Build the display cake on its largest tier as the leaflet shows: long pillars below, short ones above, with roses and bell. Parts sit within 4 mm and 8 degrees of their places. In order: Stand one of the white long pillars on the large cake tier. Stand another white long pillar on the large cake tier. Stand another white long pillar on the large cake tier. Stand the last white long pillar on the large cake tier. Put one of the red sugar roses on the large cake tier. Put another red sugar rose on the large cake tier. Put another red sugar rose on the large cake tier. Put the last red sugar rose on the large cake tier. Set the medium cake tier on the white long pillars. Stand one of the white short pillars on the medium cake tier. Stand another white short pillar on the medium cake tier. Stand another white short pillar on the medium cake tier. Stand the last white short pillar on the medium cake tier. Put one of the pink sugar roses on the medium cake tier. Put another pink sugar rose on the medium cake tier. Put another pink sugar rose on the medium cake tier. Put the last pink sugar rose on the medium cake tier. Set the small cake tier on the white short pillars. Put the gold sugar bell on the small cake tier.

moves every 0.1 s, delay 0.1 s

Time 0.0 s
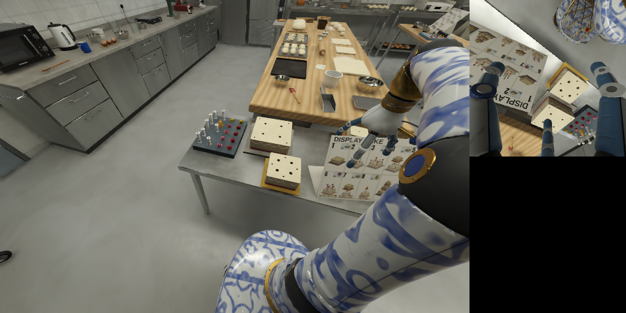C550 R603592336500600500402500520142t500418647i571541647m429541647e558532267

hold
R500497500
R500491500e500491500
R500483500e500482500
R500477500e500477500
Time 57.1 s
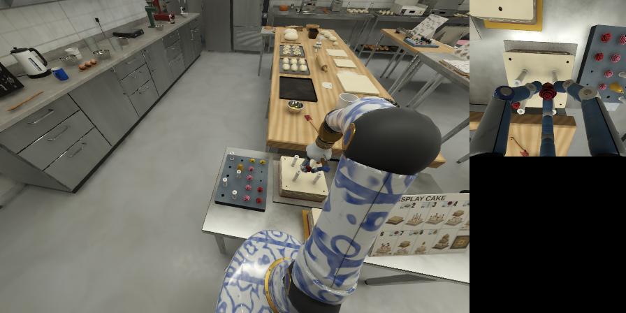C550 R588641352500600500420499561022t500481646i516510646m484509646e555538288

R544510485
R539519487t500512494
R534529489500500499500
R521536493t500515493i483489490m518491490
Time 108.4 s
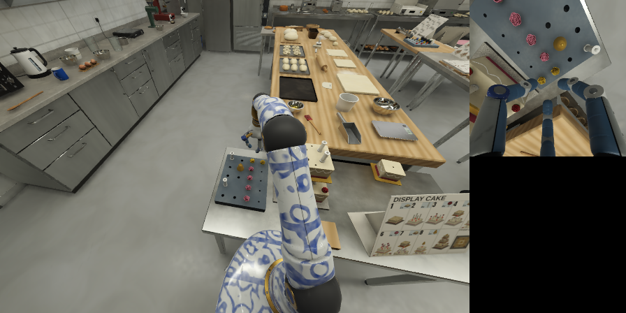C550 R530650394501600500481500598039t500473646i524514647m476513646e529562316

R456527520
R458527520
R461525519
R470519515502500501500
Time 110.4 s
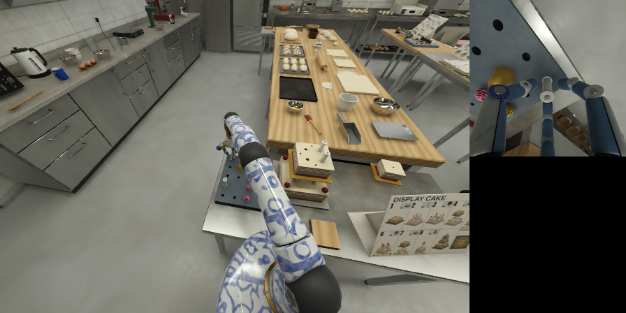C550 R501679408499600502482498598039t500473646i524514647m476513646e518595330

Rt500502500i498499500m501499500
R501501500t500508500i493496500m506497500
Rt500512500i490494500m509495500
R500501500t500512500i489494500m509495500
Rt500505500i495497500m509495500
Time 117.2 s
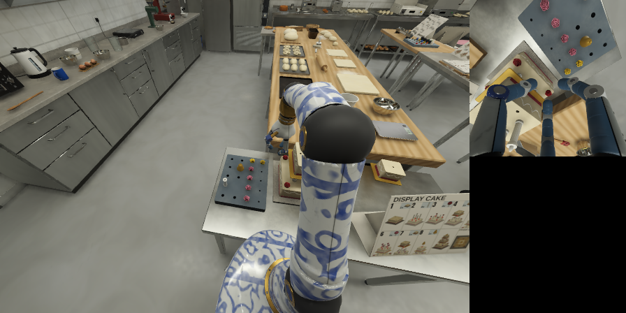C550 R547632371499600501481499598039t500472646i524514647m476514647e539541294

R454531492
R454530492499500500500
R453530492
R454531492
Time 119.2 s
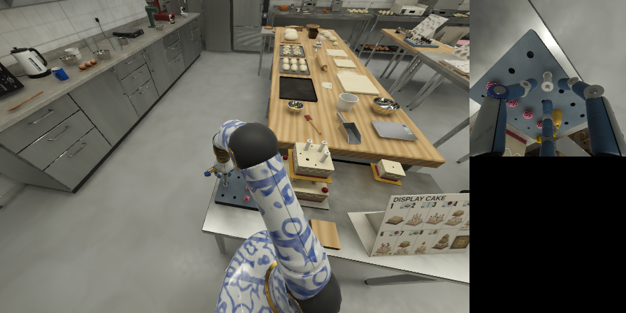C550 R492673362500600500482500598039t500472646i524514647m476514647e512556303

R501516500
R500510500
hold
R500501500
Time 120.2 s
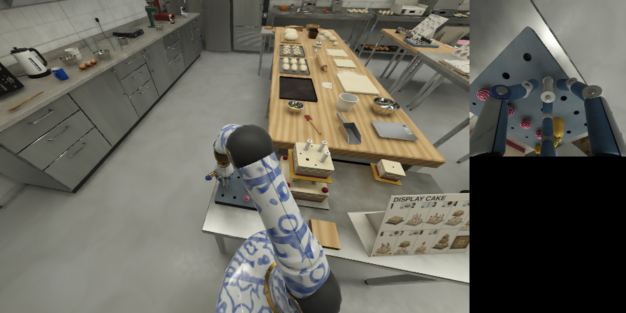C550 R492679362500600500482500598026t500479647i518511647m481510647e511560306

R500501500t500505498i493496497m507496497
R500501500t500501500i498499500m502499500
R500500500t500506498i492496496m508495496
R500497500t500513494i484491491m517491490
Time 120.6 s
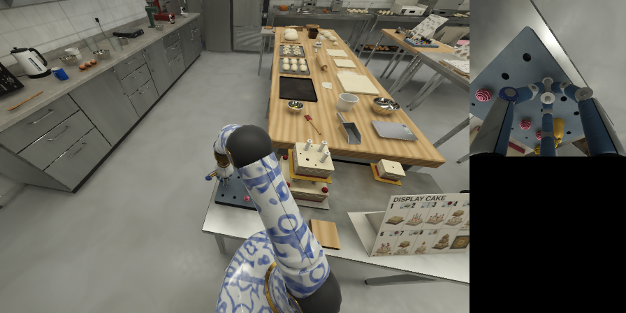C550 R492680362500600500482500598014t500485646i513507647m487507647e511560307

R500491500t500520489i476486483m525486483
R501483500
R505473500t500518490m523486484
R512465500i477487484
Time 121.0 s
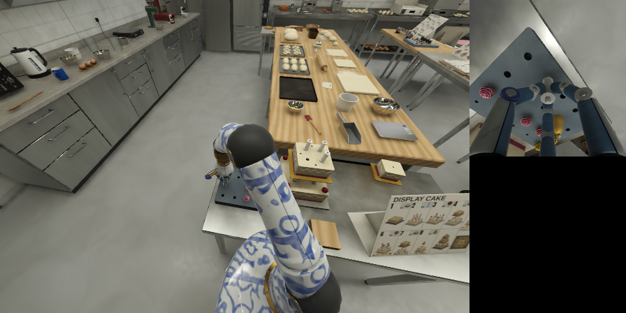C550 R492676362500600500482500598010t500487646i512506646m489507646e512558305

R525464500
R536466501
R543469501
R545470501
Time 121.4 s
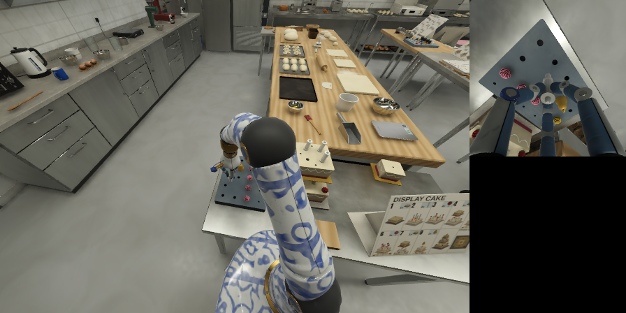C550 R502661362499600500482499598010t500487646i512506646m489507646e519549299

R545471501
R545470501
R545470501
R545471501
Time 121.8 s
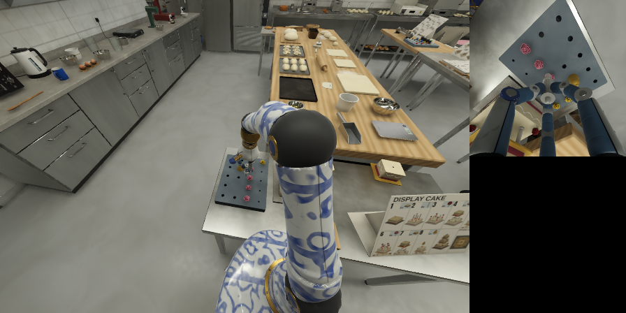C550 R523647362499600500482499598010t500487646i512506646m489507646e532541292

R545471501
R545470501500501499500
R545470501
R545471501
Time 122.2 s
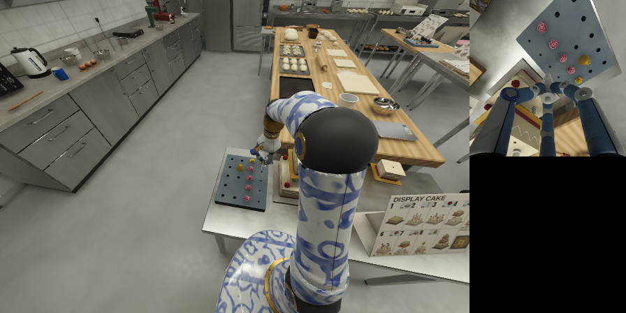C550 R543634362500600501483499599010t500487646i512506646m489507646e539537287

R545471501
R545471502e509499499
R546474501e508501503
R548478501
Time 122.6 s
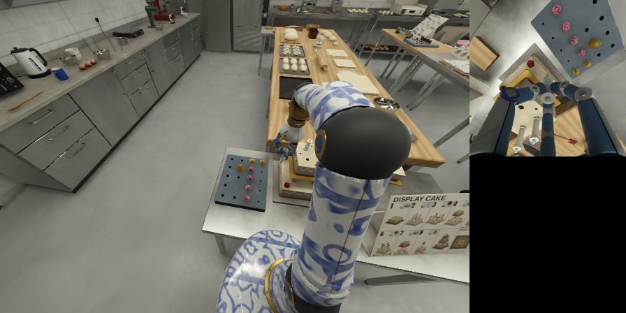C550 R562621363500600501483499599010t500487646i512506646m489507646e544537286

R548485501500501500500
R545492502
R535499501
R521503500
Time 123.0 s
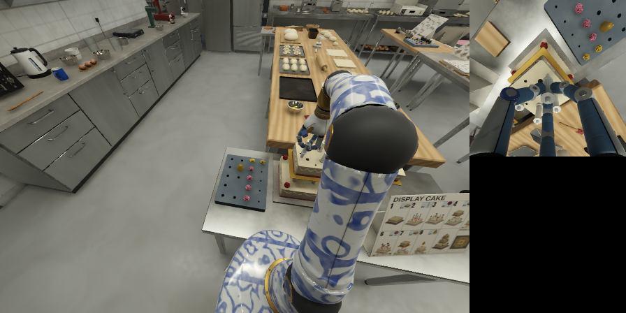C550 R580616363499600500484500599010t500487646i512506646m489507646e548538289

R510503500
hold
hold
hold
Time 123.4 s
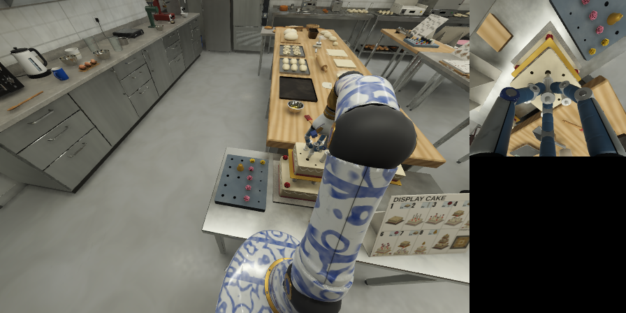C550 R586617363500600500484500599010t500487646i512506646m489507646e550539291

R499504500499500499500
R499508500
R499510500499500499500
R500509500
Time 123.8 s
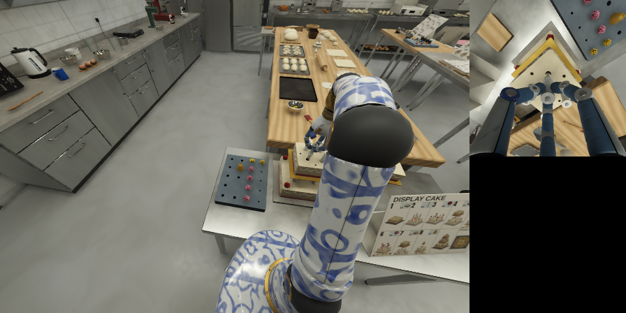C550 R586619363501600499484501599010t500487646i512506646m489507646e550539291

R500512500
R500516500
R500515500
R500511500
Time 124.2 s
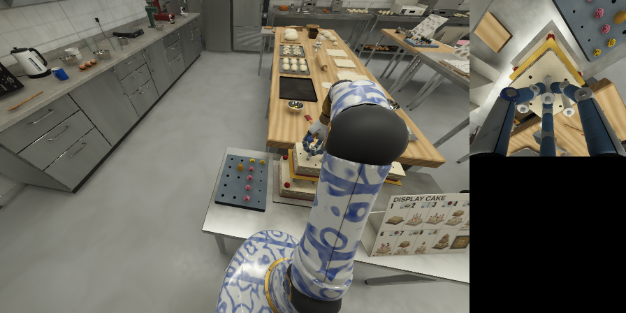C550 R586624363501600499484502599010t500487646i512506646m489507646e550540293

R500507499
Ri477488484m522485484
R500500500
hold
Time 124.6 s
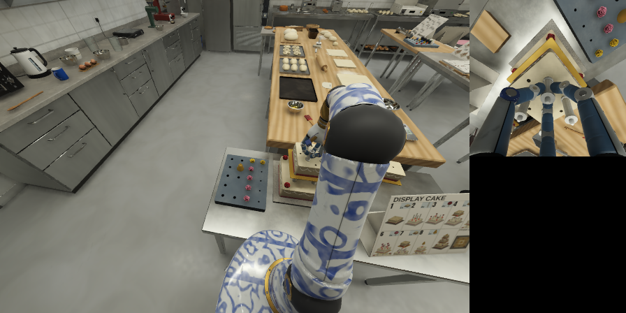C550 R586627363501600499484501599010t500487646i512506646m489507646e550541293

Rt500514492i482491489m517489489
Rt500505498i494497497m506496497
R500499500t500499500i501500500m500501500
Rt500499500i501501500m499501500
R500499500t500498500i501501500m499501500
R500498500t500498500i501501500m498501500
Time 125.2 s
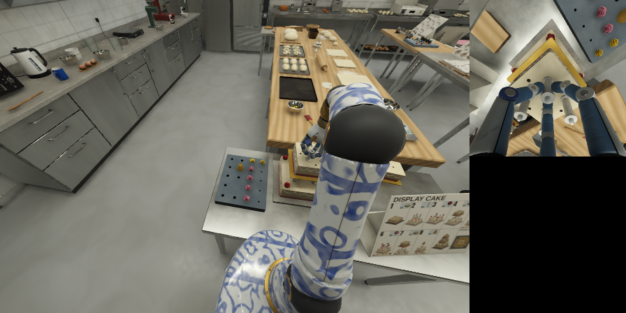C550 R586627362501600499484501599015t500485646i514508646m487508647e550541293

R500497500t500494500i505503500m495503500
R500490500t500489500i509506500m490506500
R499482500t500489500i509506500m490506500
R495473502500502500500t500493500i507504500m493504500
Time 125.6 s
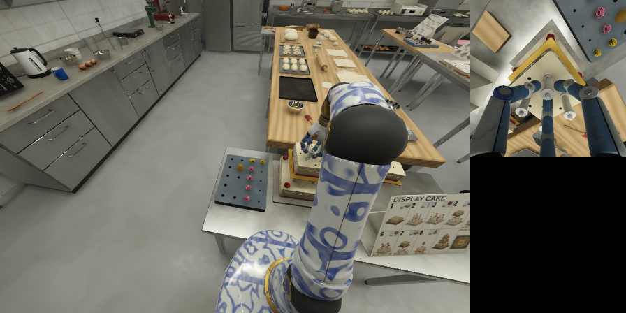C550 R586624363501600499484501599030t500476646i519511646m480511647e550540293

R488469505500504500500
R475481510500509500500
R464499514500514500500
R460518516500517500500
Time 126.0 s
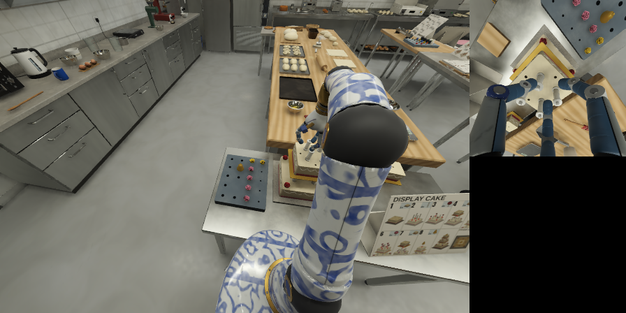C550 R578615366501600499494501600040t500472646i524514646m476514647e548539291

R460531516500518501500
R464538514500518501500
R465542514501518500500
R466544513501518500500
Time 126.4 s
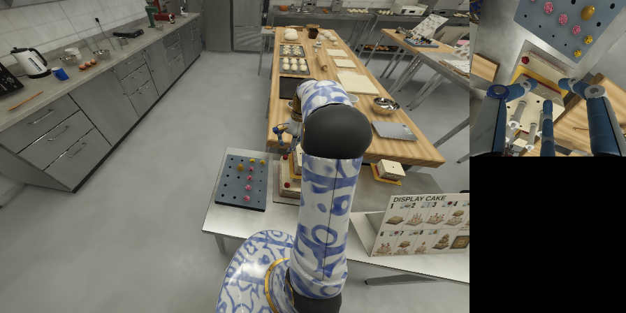C550 R560631373501600499524501597040t500472646i525514646m476514647e540544298

R466543513501518501500e479516519
R467543513501517501500
R466543513501517500500
R467543513501516500500
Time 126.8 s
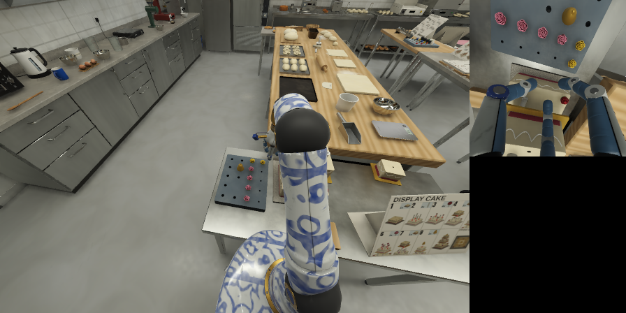C550 R547647379500600499545501589040t500472646i525514646m476514647e534549305

R467542514501515500500
R468541514501513500500
R471539512501511501500
R479530508501507501500
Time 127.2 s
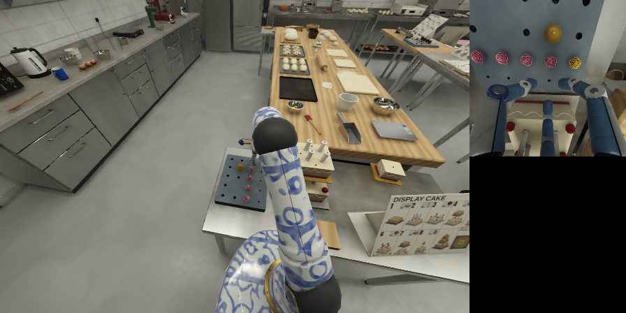C550 R533665384501600499563501577040t500472646i525514646m476514647e525560314

R487520505501504500500
R493510503501502500500
hold
hold
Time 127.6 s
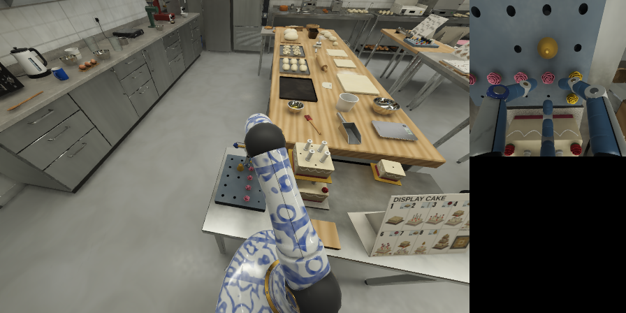C550 R528673386500600499568500573040t500472646i525514646m476514647e521567318

hold
hold
R501507500
R502516499
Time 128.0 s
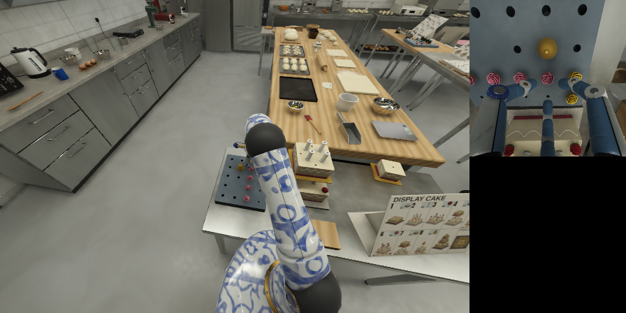C550 R528673387500600500568500573040t500472646i525514646m476514647e521567318

R501524499
R500526500
R500520500
R501513500
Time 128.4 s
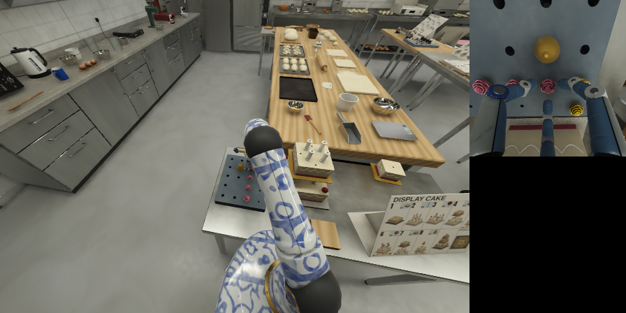C550 R529684386500600499568500574040t500472646i525514646m476514647e521572321

hold
R500502500
hold
hold
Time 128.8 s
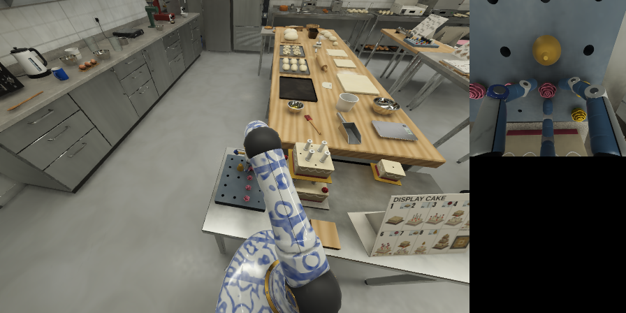C550 R529686386500600500568500574040t500472646i525514646m476514647e521573322

Rt500503500i498499500m503498500
R500500500t500508500i493496500m505497500
R500501500i491495500
Ri496498500m505497500
Rt500504500i496498500m505497500
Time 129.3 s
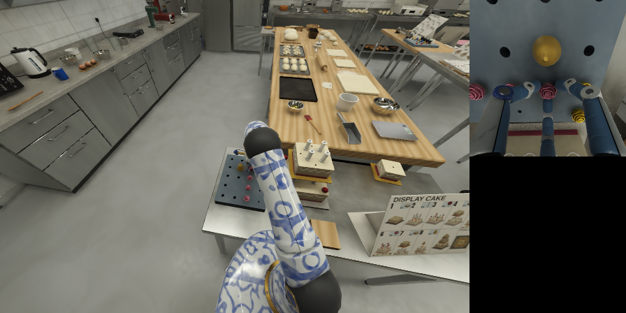C550 R529686386500600500568500574028t500479647i519511647m480512647e521573322

R500498500t500503499i496498498m505497498
R500491500t500508496i489493494m510494494
R501483500t500513493i483490490m516491490
R506472498500501500500i483490491m516491491
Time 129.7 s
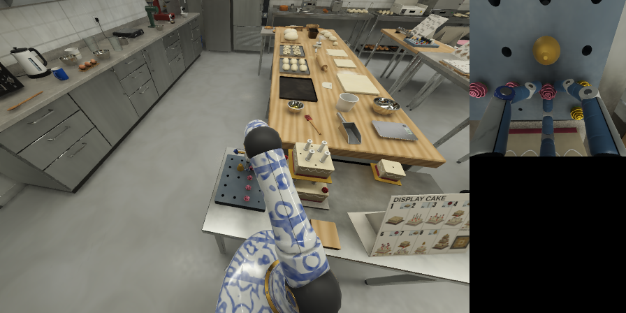C550 R529682387500600500568500574023t500481646i517509646m482510646e522571321

R513462496500503500500t500513494i483491491
R521457494500505500500t500513494i481491490m517490491
R528456494500508500500t500515493i479489488m519488489
R531458493499509500500t500517491i477488486m521487487
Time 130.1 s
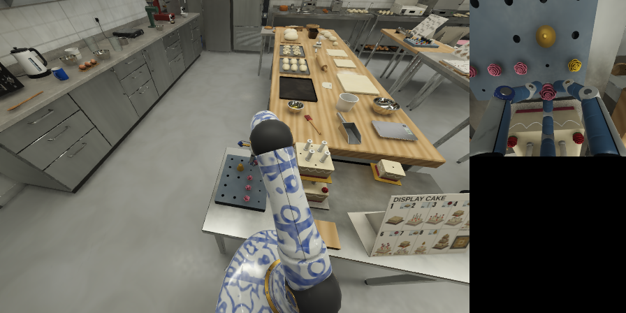C550 R535667385500600501572500570023t500481646i517509646m483510646e524563316

R532458493499510500500
R532459492499511500500e509483486
R532459492499512500500t500517492
R531459493499512500500
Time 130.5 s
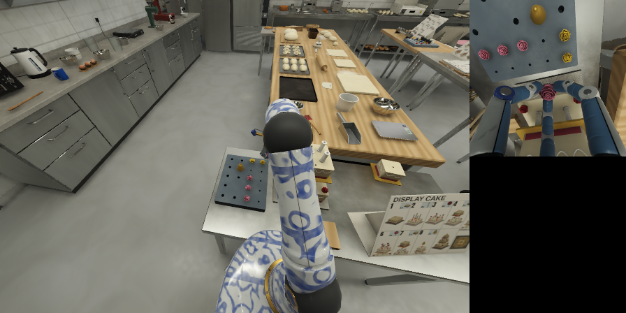C550 R551647381500600501583500556022t500482645i517509645m483510646e531553308

R532458493499513499500
R532458493499513499500
R532458493500513500500
R533459492500513500500
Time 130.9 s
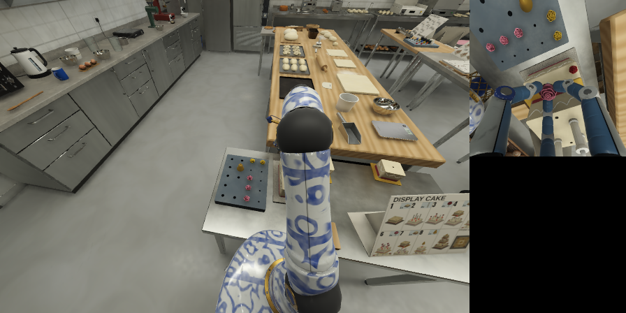C550 R562631378500600500591500541022t500482645i517509645m483510646e535549304

R534460492499514500500
R535461492499515500500
R538466492499516500500
R542475490500517500500
